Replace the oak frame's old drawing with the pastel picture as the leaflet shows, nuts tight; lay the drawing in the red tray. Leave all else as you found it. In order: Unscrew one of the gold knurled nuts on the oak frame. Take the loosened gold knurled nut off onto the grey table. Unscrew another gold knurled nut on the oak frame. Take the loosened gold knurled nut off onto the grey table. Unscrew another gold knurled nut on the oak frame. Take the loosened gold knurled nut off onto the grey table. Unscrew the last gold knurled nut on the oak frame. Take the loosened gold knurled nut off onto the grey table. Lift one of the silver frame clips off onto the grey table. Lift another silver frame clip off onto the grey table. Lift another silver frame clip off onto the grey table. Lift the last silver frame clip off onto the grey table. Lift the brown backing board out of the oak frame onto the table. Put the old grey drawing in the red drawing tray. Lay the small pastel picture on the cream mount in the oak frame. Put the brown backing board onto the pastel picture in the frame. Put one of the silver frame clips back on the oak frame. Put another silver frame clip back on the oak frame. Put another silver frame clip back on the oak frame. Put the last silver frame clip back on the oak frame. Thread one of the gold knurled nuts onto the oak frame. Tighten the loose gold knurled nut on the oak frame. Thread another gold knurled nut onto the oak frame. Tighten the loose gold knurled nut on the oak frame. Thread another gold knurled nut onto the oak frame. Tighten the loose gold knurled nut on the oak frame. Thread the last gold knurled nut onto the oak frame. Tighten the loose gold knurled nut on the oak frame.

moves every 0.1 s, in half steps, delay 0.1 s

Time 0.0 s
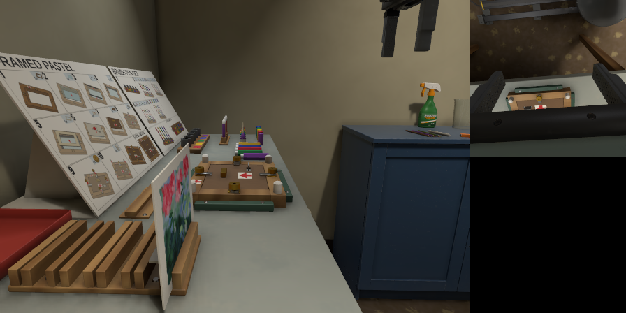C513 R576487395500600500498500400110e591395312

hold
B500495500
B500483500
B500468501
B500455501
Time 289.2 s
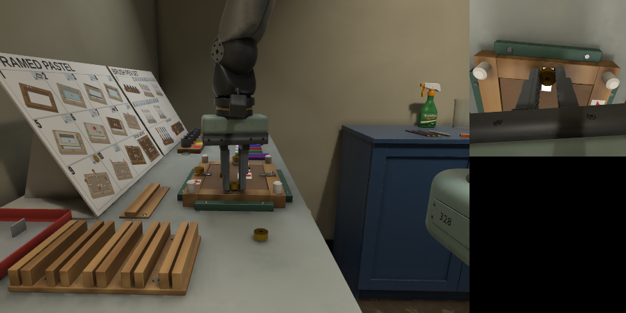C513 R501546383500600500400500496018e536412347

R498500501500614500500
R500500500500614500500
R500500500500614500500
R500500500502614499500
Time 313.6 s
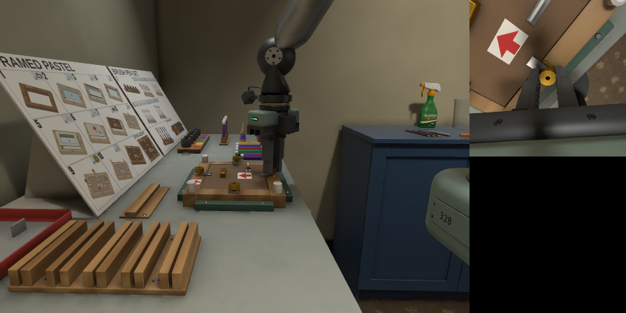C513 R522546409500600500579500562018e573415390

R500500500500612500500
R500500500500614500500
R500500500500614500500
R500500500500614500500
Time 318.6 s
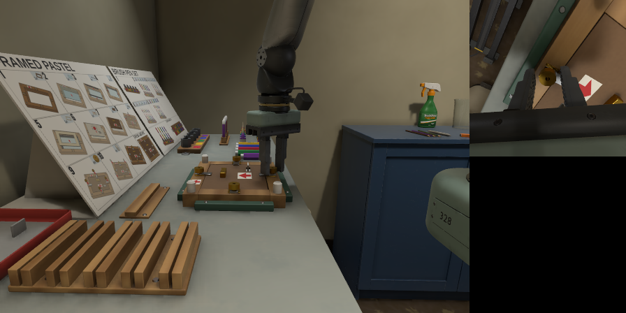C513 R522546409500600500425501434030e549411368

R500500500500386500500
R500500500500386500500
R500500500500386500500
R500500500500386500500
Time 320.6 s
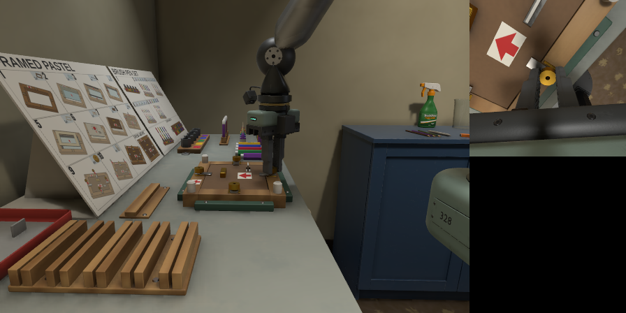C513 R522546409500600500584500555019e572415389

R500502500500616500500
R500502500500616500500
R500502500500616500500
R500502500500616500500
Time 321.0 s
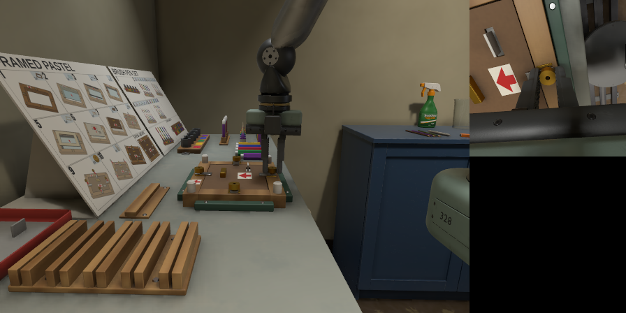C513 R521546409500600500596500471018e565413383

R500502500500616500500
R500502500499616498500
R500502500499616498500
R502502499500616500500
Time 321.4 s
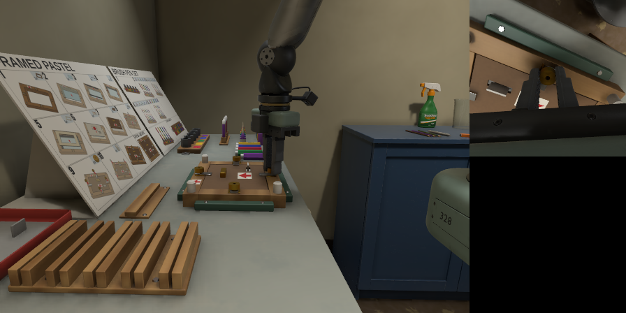C513 R521546409500600500538500407018e559411377

R501502497500616500500
R501502497499616498500
R501502497499616498500
R502502499499614498500
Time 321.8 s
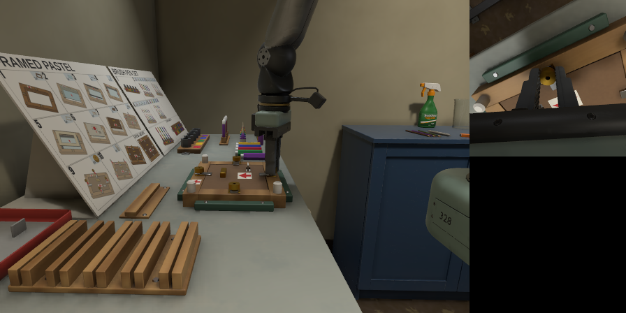C513 R521546409500600500451500413018e552411371

R501502497500616500500
R501502497500616500500
R501502497499616498500
R499502498499614498500
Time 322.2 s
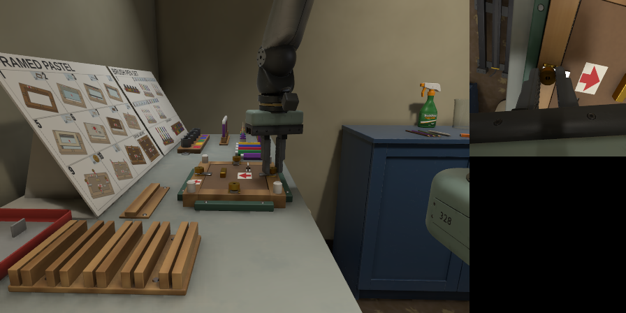C513 R522546409500600500402500483018e546412365

R499502498500614500500
R499502498500616500500
R499502498500616500500
R499502498500616500500
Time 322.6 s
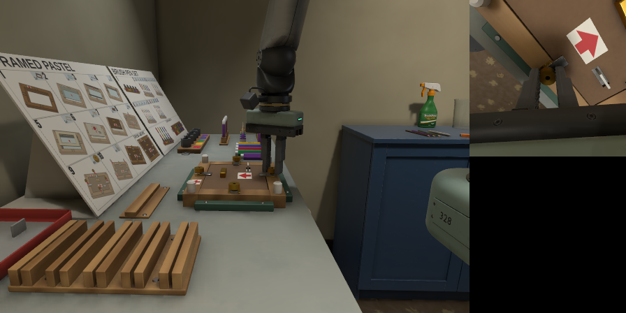C513 R522546409500600500424500565018e538414359

R499502498500616500500
R499502498500616500500
R499502498500614500500
R499502498500614500500
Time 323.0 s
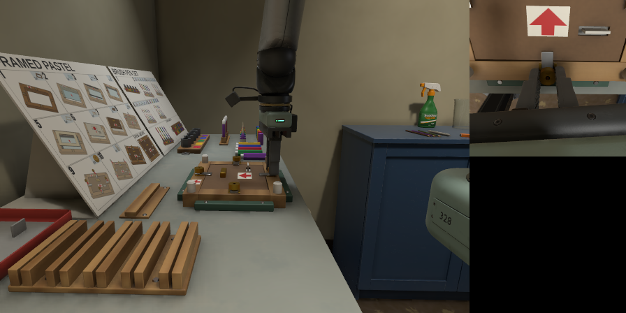C513 R522546409500600500504500600018e531418352

R500502500500610500500
R500502500500588500500
R500500500499562498512
R500500500499532498500
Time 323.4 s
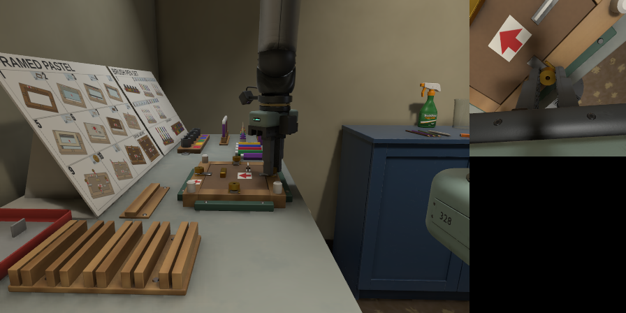C513 R522546409500600500574500567018e524422346

hold
hold
hold
hold
R500502500500450500500
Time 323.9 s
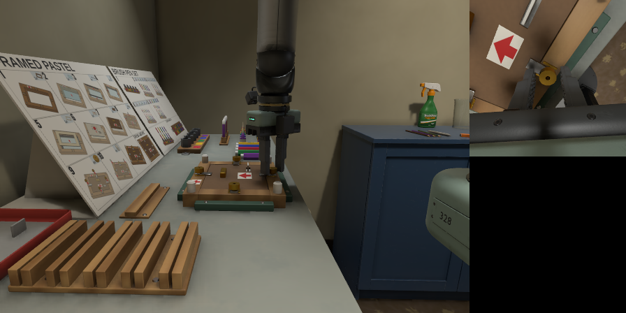C513 R522546409500600500583500556030e522424345

R500502500500402500500
R500498500500386500500
R499498498500384500500
R500500500498384501500
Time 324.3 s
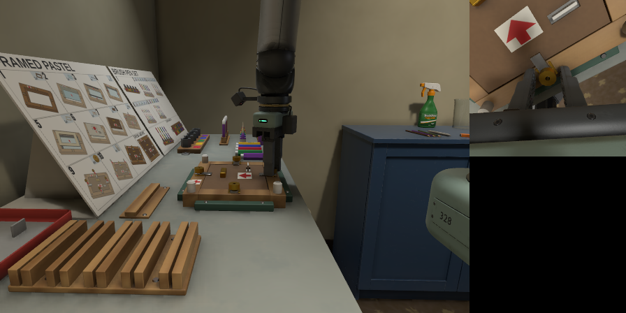C513 R521546409501600500537500593030e527420349

R500500500498386501500
R500500500500386500500
R500500500500386500500
R500500500498386501500
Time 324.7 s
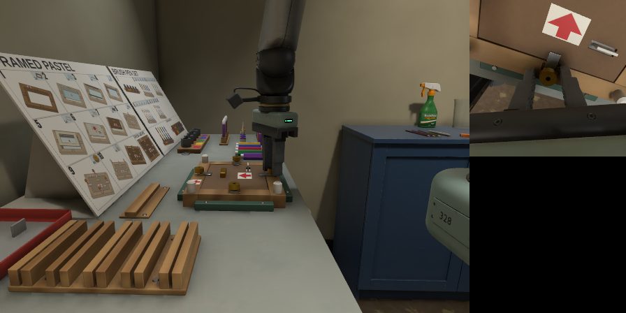C513 R521547409500600500451500587030e535415356

R500500500498386501500
R500500500500386500500
R500500500500386500500
R500498500500386500500
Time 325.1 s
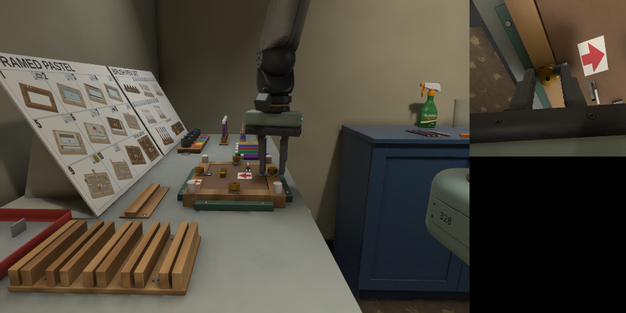C513 R521547409500600500401500517030e542413363

R500500500500386500500
R500500500500384500500
R500500500498386501500
R502500499498386501500
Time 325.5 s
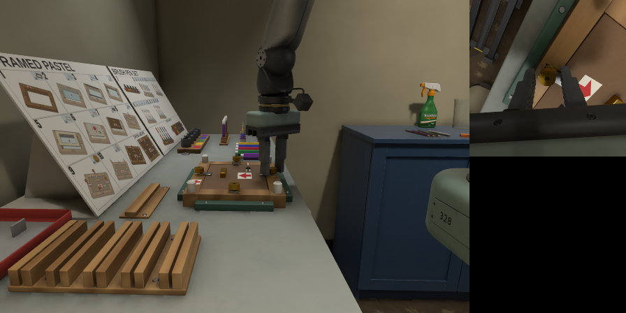C513 R521547409500600500425500434030e549411369

R500500500500386500500
R500500500500386500500
R500500500500386500500
R500500500500386500500
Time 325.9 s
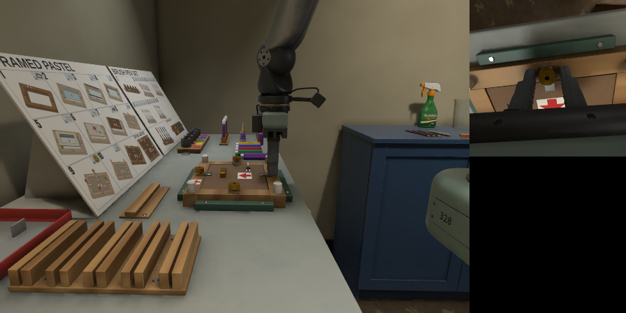C513 R521546409500600500504500400030e556411375

R500500500500386500500
R500500500500386500500
R500500500500386500500
R500500500500386500500
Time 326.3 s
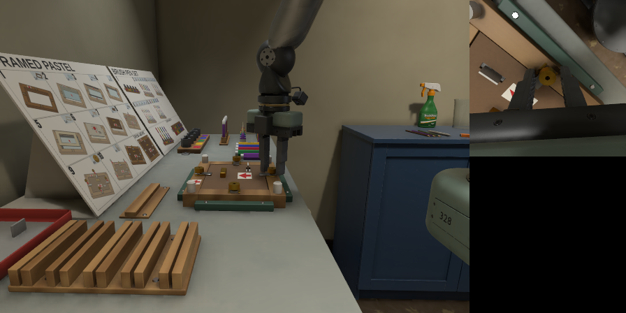C513 R522546409500600500580500440030e562412380

R500500500498386501500
R500500500498386501500
R500500500501390502500
R500502500500412500500
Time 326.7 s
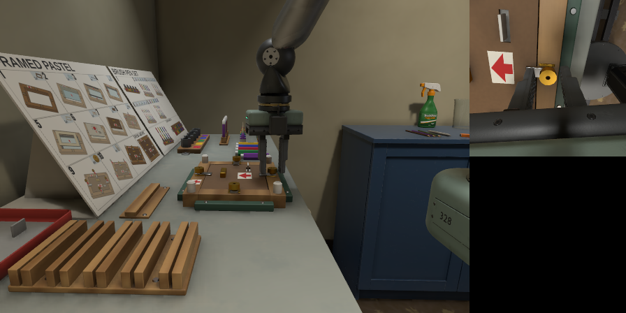C513 R521546409500600500597500524030e569414387

R500500500500440500470
R500500500500470500500
hold
hold
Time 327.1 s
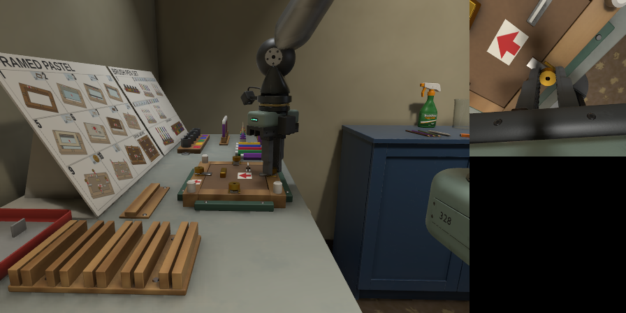C513 R521546409500600500574500567019e573416390

R499500498500508500500
R499500498500546500500
R499500498500588500500
R499500498500606500500
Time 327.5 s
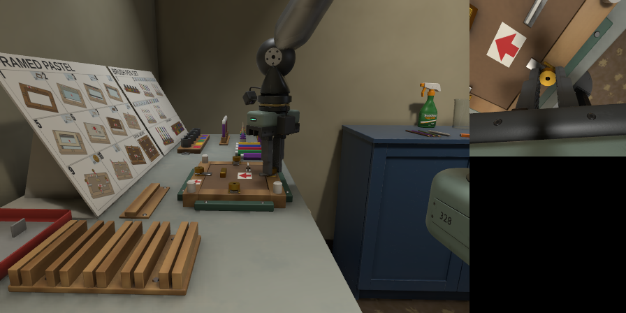C513 R521546409500600500583500555018e571415389

R499500498500610500500
R499500498500610500500
R499500498500610500500
R499500498500610500500
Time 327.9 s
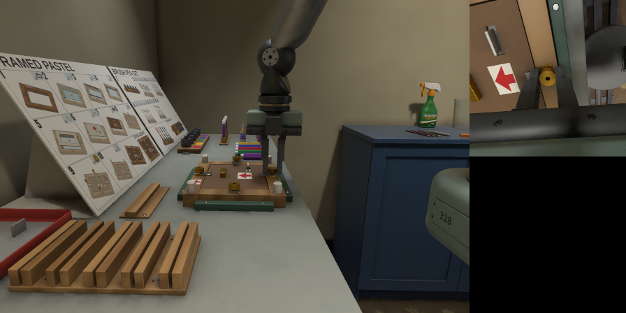C513 R522546409500600500597500476018e565413383

R499500498500610500500
R499500498500610500500
R499500498500610500500
R499500498500610500500
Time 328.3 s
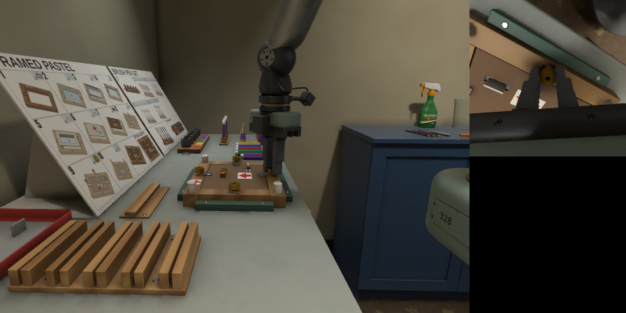C513 R522546409500600500547500412018e559411378

R499500498500608500500
R499500498500608500500
R499500498500610500500
R499500498500610500500
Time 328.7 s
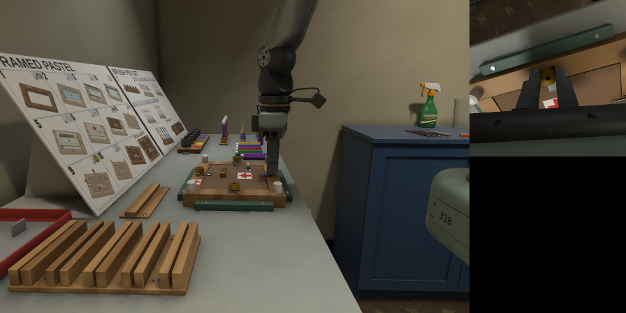C513 R522547409500600500466500406018e553411372

R500500500500608500500
R500500500500610500500
R500500500500610500500
R500500500500608500500
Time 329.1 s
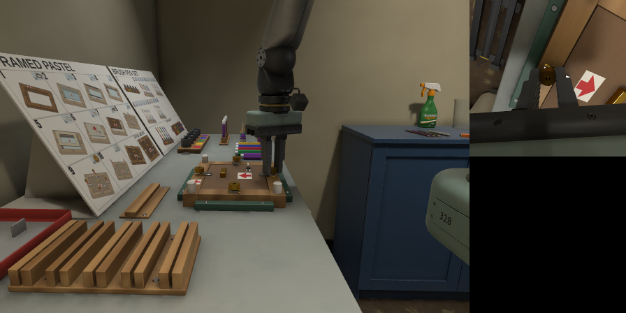C513 R522547409500600500407500463018e546412366

R500500500500608500500
R500500500500608500500
R500500500500608500500
R500500500500608500500
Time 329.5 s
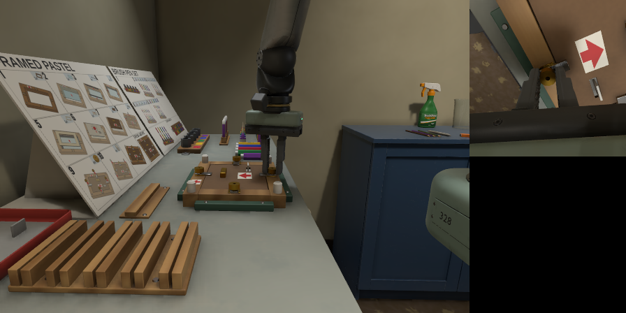C513 R522547409500600500411500545018e540413361

R500500500500608500500
R500500500500608500500
R500500500499608498500
R500500500499608498500
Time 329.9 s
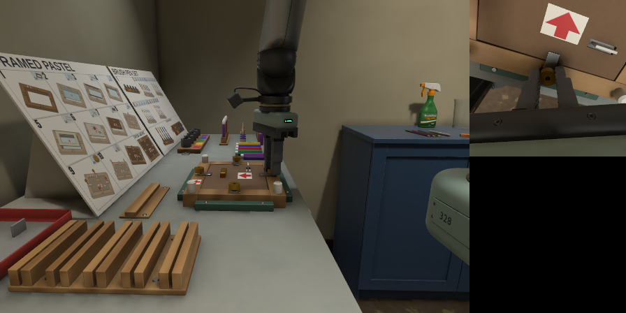C513 R521547409500600500474500597018e533416354

R500500500500606500500
R500500500502600499500
R500500500501594497500
R500500500500592500500
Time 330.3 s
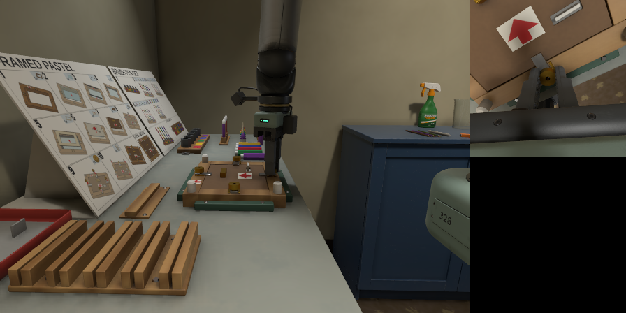C513 R521547409500600500552500585018e526421348

R499500498500588500500
R499500498500576500500
R499500498500558500500
R499500498500532500500
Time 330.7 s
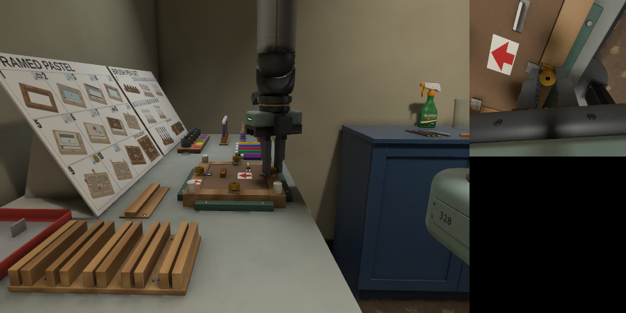C513 R521547409500600500593500537019e520426343

R499500498500512500500
hold
hold
R499500498500502500514
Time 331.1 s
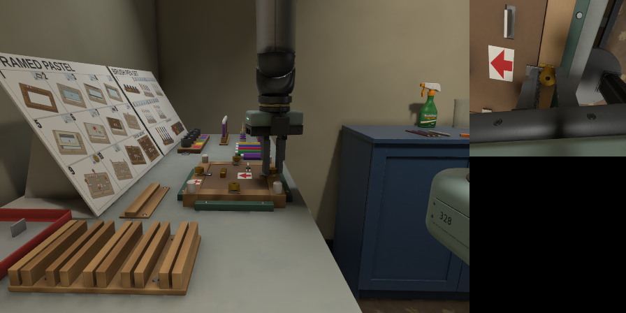C513 R522547409500600500597500524019e519427342

hold
hold
hold
R503490501
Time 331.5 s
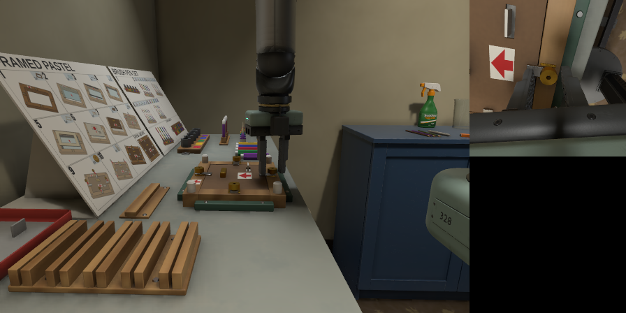C513 R521547409500600500597500523033e519427342

R502470499500498500500
R501450497500484500540
R503436496499458498540
R504426495499430498540
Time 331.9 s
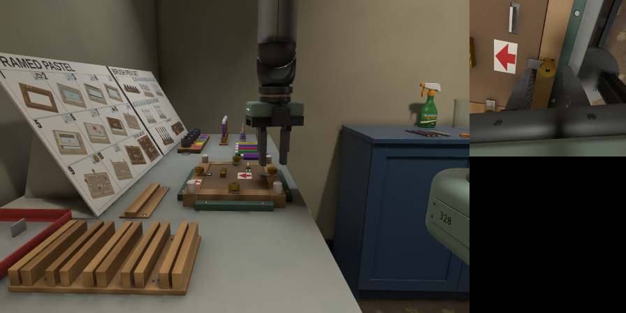C513 R522540408500600500596500528051e522423339

R508422494498406501527
R510422493498396501500
R507426492500396500500
R505440493500412500500
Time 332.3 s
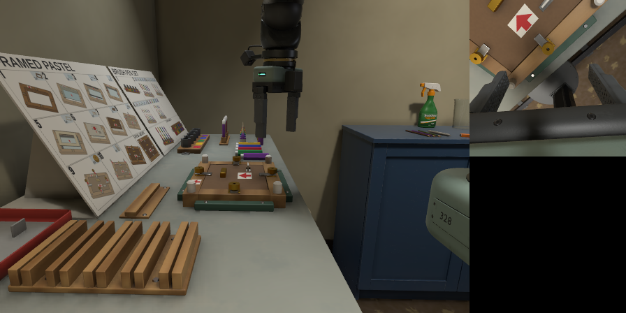C513 R523523407500600500558500581100e538409337

R504460495500440500500
R503478496499468498500
R501492497499488498500
hold
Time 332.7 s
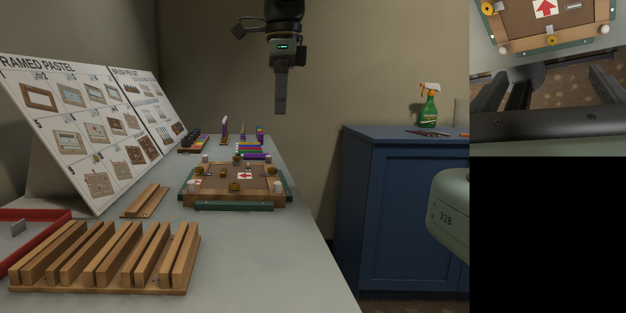C513 R524513406500600500512500599100e550403336

hold
R500500500
hold
hold
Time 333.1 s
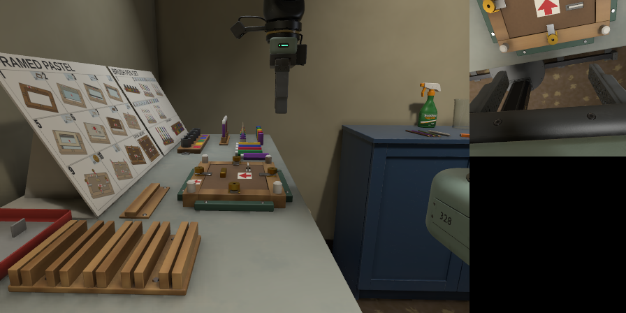C513 R524513406500600500511500599100e550403336

hold
hold
hold
hold
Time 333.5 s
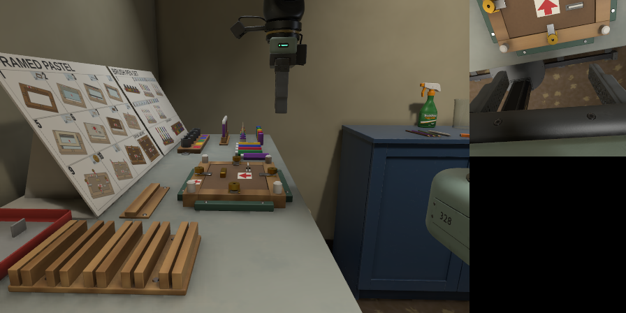C513 R524513406500600500512500599100e550403336

done
